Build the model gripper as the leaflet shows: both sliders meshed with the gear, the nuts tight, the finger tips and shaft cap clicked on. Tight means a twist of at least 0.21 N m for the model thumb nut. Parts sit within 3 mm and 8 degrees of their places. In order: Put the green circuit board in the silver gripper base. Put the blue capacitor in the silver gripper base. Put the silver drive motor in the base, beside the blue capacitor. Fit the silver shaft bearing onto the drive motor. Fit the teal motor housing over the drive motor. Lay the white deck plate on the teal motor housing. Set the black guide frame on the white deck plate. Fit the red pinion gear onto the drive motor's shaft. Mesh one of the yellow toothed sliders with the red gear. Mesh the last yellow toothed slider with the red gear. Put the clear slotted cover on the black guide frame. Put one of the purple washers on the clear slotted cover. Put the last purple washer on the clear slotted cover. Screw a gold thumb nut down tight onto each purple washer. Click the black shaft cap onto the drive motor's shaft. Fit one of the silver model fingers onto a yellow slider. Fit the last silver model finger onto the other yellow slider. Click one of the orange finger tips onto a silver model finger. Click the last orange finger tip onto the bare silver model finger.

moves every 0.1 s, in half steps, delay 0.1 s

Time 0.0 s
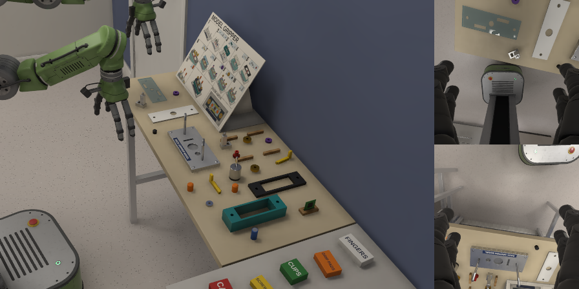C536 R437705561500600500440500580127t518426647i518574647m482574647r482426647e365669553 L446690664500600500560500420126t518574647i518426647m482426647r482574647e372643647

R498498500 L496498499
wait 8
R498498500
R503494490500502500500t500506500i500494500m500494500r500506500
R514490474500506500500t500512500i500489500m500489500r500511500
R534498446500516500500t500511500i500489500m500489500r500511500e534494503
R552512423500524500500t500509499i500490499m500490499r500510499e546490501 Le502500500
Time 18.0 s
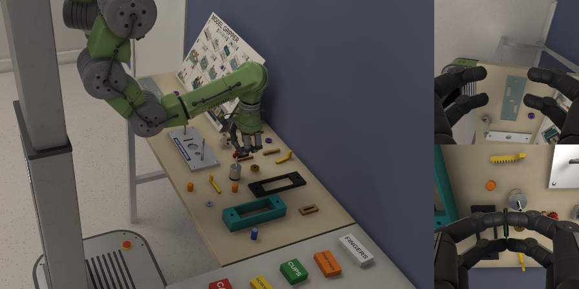C536 R531719557501600500457501590000t518492630i518506629m482507629r482493629e461674527 L426715715500600500585500553044t518530631i518470631m482470631r482529630e416668640

R396484575
R403502585
R412526593501500503500
R425544597e511516514
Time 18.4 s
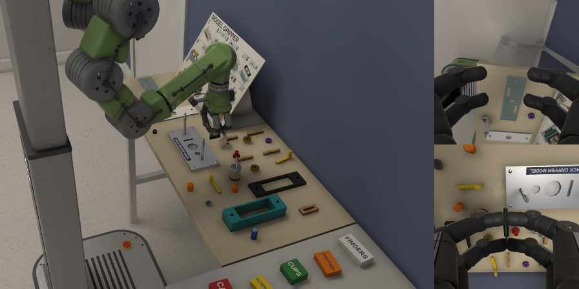C536 R509715573501600499457501590000t518492630i518506629m482507629r482493629e454674524 L426715715500600500585500553044t518530631i518470631m482470631r482529630e416668640

R436558598
R445566593
R457568577
R467564555
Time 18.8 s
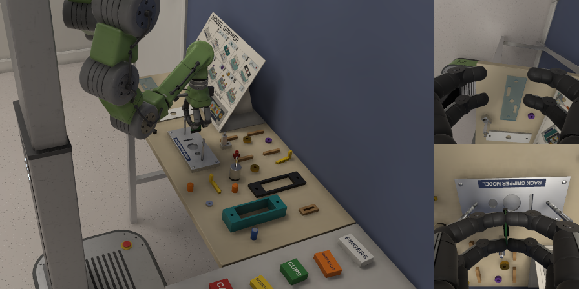C536 R496727593501600499457501590000t518492630i518506629m482507629r482493629e457678529 L426715715500600500585500553044t518530631i518470631m482470631r482529630e416668640

R478550532504502502500
R490534513
R496518503
hold
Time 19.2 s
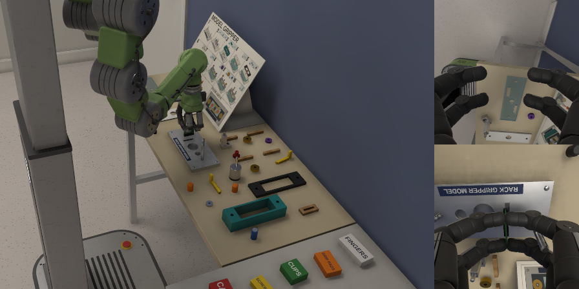C536 R491737602500600499458501591000t518493630i518506629m482507629r482493629e458680532 L426715715500600500585500553044t518530631i518470631m482470631r482529630e416668640

hold
hold
hold
R499500497
R501500494
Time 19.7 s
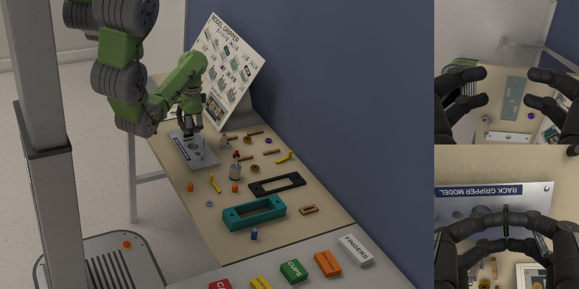C536 R491738602500600500458500591000t518493630i518506629m482507629r482493629e458680532 L426715715500600500585500553044t518530631i518470631m482470631r482529630e416668640

hold
hold
hold
R500506500
R497512501503502499500
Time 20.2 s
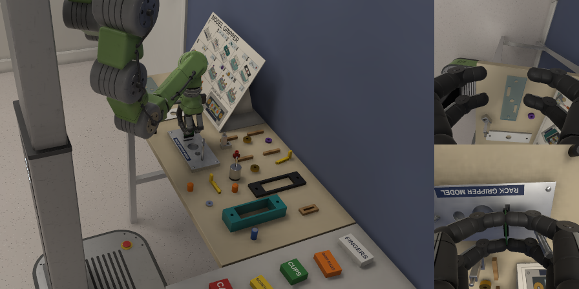C536 R491738601500600500458500591000t518493630i518506629m482507629r482493629e458680532 L426715715500600500585500553044t518530631i518470631m482470631r482529630e416668640

R498512499
R499510497
R499506497
R499504497
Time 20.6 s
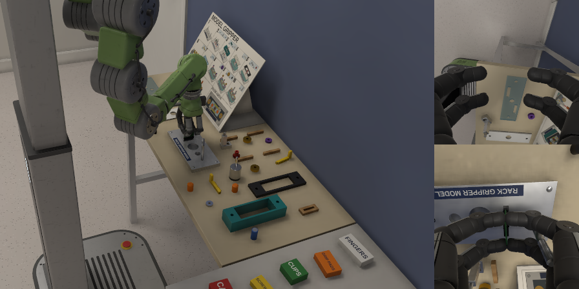C536 R491741602500600501459499591000t518493630i518506629m482507629r482493629e458681532 L426715715500600500585500553044t518530631i518470631m482470631r482529630e416668640

R499504497
R499506497
R499506497
R499506497
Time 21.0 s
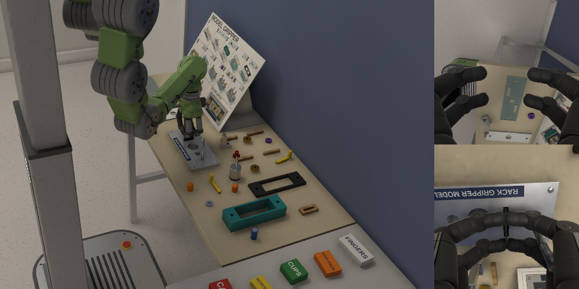C536 R491742602500600501459499591000t518492630i518506629m482507629r482493629e458681532 L426715715500600500585500553044t518530631i518470631m482470631r482529630e416668640

hold
hold
hold
R499502497t500502499i500497498m500497498r500504498
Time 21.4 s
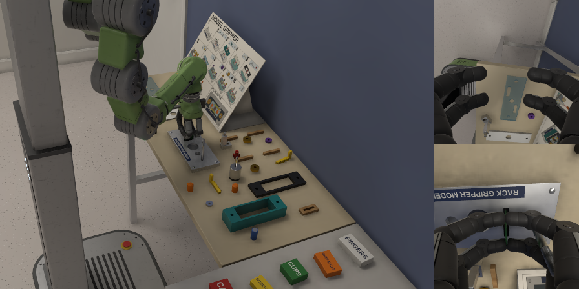C536 R491743602500600501459499591000t518492630i518506629m482507629r482493629e458681532 L426715715500600500585500553044t518530631i518470631m482470631r482529630e416668640

R499506497t500500499i500499500m500499500r500501500
Rt500499500i500501500m500501500r500499500
Rt500498500i500502500m500502500r500498500
Rt500498500i500503500m500502500r500498500
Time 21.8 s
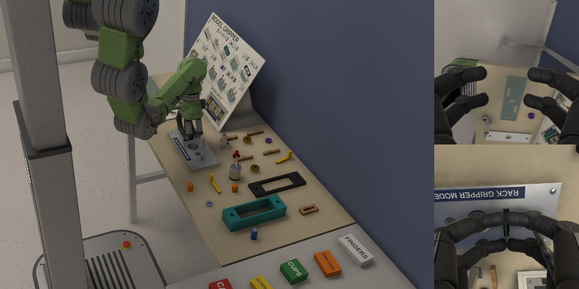C536 R491744602500600501459499591000t518491630i518507630m482508630r482492630e458681531 L426715715500600500585500553044t518530631i518470631m482470631r482529630e416668640

Rt500497500i500503500m500503500r500497500
Rt500496500i500506500m500505500r500495500
R498496499t500497501i500505501
R499482497t500498501m500503501r500497501
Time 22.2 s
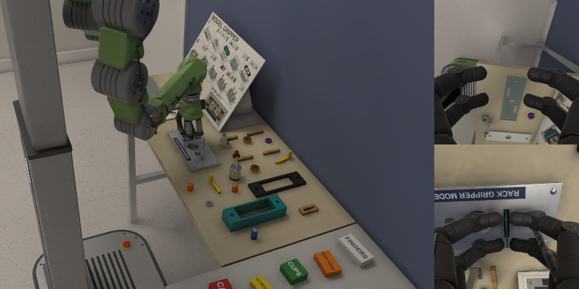C536 R491744602500600501459499591009t518487630i518512630m482512630r482488630e458681531 L426715715500600500585500553044t518530631i518470631m482470631r482529630e416668640

R500462496t500498501i500503501m500503501r500497501
R504430486500502500500t500493501i500508501m500508501r500492501
R510406474500506500500t500491500i500509500m500509500r500491500
R522414440500514500500t500493500
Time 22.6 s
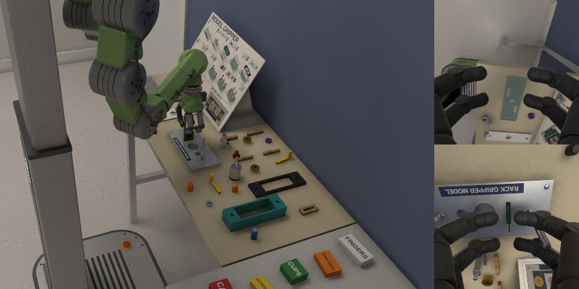C536 R492733600500600502460499591020t518482631i518518631m482518631r482482631e458680531 L426715715500600500585500553044t518530631i518470631m482470631r482529630e416668640

R535440408499522502500
R542476387497528501500
R547506381497532501500
R551522378498534499500
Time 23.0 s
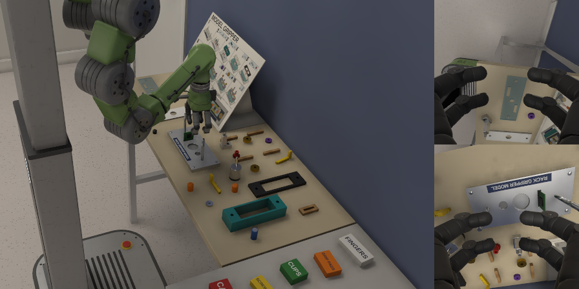C536 R499723582500600502475498597030t518477631i518523631m482523630r482477630e453678523 L426715715500600500585500553044t518530631i518470631m482470631r482529630e416668640

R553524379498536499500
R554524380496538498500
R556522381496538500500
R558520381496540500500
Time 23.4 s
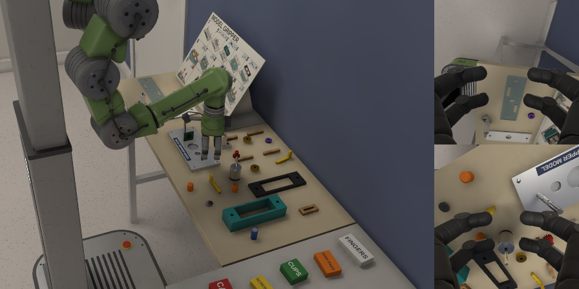C536 R510728557500600502501498600030t518477631i518523631m482523630r482477630e445678518 L426715715500600500585500553044t518530631i518470631m482470631r482529630e416668640

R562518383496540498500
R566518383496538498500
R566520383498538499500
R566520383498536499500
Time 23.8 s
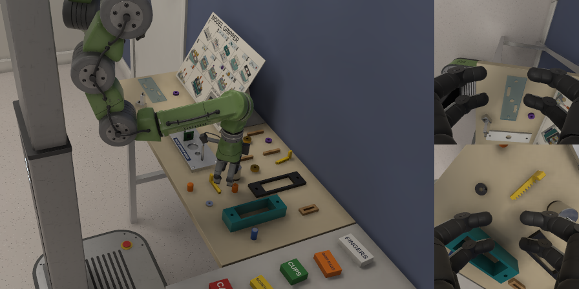C536 R523732533500600502528499596030t518477631i518523631m482523630r482477630e447679523 L426715715500600500585500553044t518530631i518470631m482470631r482529630e416668640

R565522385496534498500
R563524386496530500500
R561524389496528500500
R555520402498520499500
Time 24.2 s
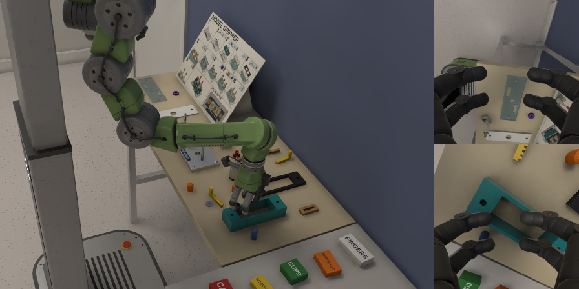C536 R537737510499600501550499587030t518477631i518523631m482523630r482477630e460680523 L426715715500600500585500553044t518530631i518470631m482470631r482529630e416668640

R546516418498512499500
R529512443498506499500
R517508464
R507502481
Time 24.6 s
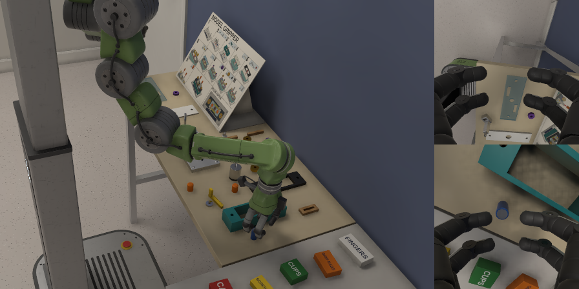C536 R545740495499600501557500582030t518477631i518523631m482523630r482477630e472679518 L426715715500600500585500553044t518530631i518470631m482470631r482529630e416668640

hold
hold
hold
R500500500
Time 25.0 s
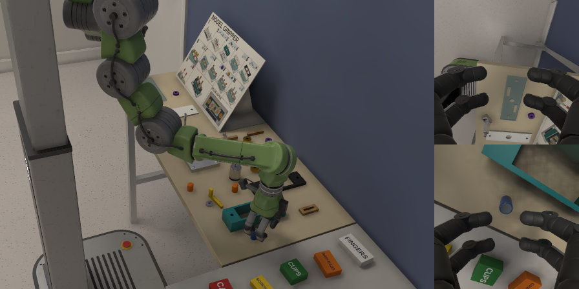C536 R546740494499600500557500582030t518477631i518523631m482523630r482477630e473679518 L426715715500600500585500553044t518530631i518470631m482470631r482529630e416668640

R500502500
R497510501
R494520499
R494528499
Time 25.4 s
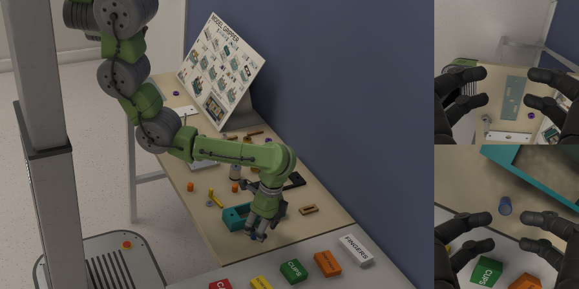C536 R546742494499600500557500582030t518477631i518523631m482523630r482477630e473679518 L426715715500600500585500553044t518530631i518470631m482470631r482529630e416668640

R496530498
R498524499
R500516500499500497500t500505500i500497500m500497500r500503500
R500508500t500507500i500495500m500495500r500505500
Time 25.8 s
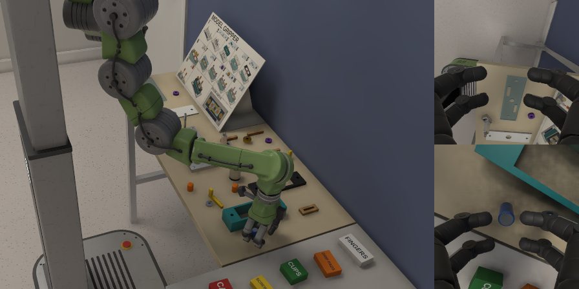C536 R546747494499600500557500582030t518477631i518523631m482523630r482477630e473680518 L426715715500600500585500553044t518530631i518470631m482470631r482529630e416668640

R498504499i500495500
Ri500495500m500495500r500505500
Rt500502500i500495500m500495500r500505500
Ri500495500m500495500r500505500
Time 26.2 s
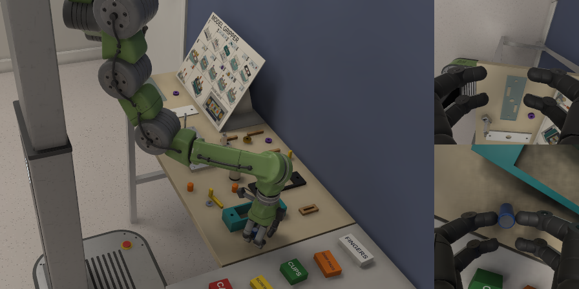C536 R546748494500600500557500582018t518484631i518517631m482517630r482483630e472680518 L426715715500600500585500553044t518530631i518470631m482470631r482529630e416668640

R498500499t500498499i500499500m500495500r500505500
Ri500501499m500495500r500505500
Rt500502499i500497499m500498499r500502499
Rt500506498i500493497m500496497r500504497
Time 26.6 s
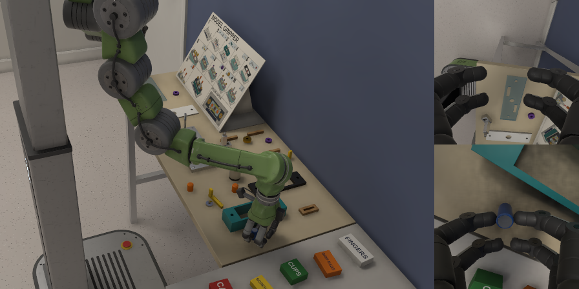C536 R546748494500600500557500582018t518482630i518516630m482511630r482489630e472680518 L426715715500600500585500553044t518530631i518470631m482470631r482529630e416668640

R498496499t500507497i500490496m500494496r500506496
R498482499500498500500
R499462502500494500500t500506498i500490496
R497430512500482500500
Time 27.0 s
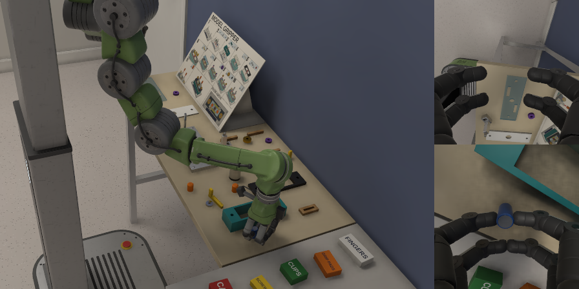C536 R546746494500600500556500583013t518485630i518514630m482507627r482493627e472680518 L426715715500600500585500553044t518530631i518470631m482470631r482529630e416668640

R494404526500472500500t500506497
R490398553502462501500
R487410580501456503500
R483434602501450503500
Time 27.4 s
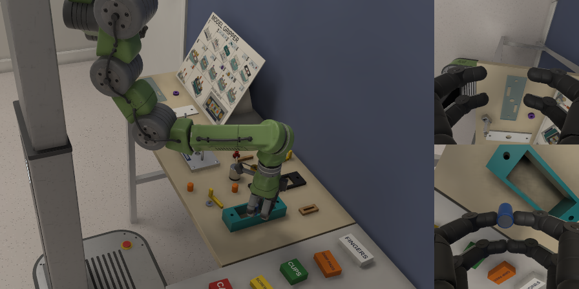C536 R544727502501600500536500593013t518485630i518513631m482507627r482493627e470678520 L426715715500600500585500553044t518530631i518470631m482470631r482529630e416668640

R480458617501446503500e479482521 Le500502500
R479482625501444503500e478488518
R477498628502442501500e483494516
R475508628502440501500
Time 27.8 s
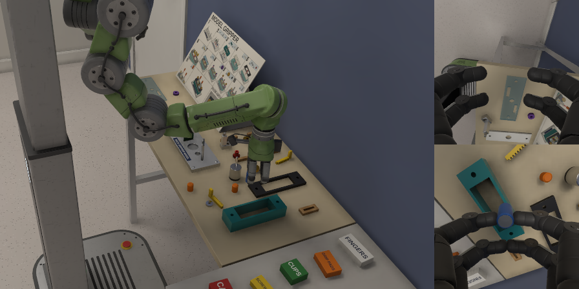C536 R540720527500600499498501600013t518485630i518513631m482507627r482493627e466675524 L426715715500600500585500553044t518530631i518470631m482470631r482529630e416668640

R475512628502440501500
R469516627502440501500
R464516624502440501500
R453514619502440501500
